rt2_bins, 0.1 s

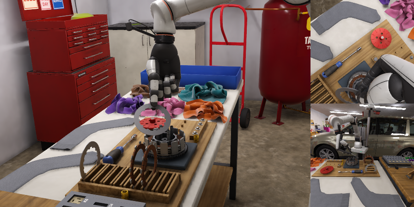R 665 144 182, -41 65 -65, 42 -49 -76, 0, tips 22 58 176, 23 75 178, 9 63 89, -15 60 80, -31 59 72. Base. Camera 11 933 506, 61 -74 -30, -78 -63 -4

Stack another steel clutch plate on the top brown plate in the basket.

0 124 117 123 137 140 112 255 128 128 128 128 128 128 128 128 128 128 128 128 128 128 128 128 128 128
